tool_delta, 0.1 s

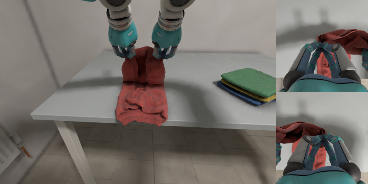R 83 120 442, 3 79 61, 69 43 -58, 2, tips 0 -6 122, 8 0 124, 0 9 122, -8 0 122. L -41 118 445, 3 78 62, 74 -44 52, 1, tips 0 8 123, 8 0 124, 0 -7 124, -9 0 122. Base. Head 0 32. Camera 275, 0 53 85, 100 0 0

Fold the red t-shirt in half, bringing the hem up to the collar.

R490511498508508500498t500525480i461500463m500464467r534500468 L489491498493508500499t500472477i461500462m500537464r535500468 B500500500
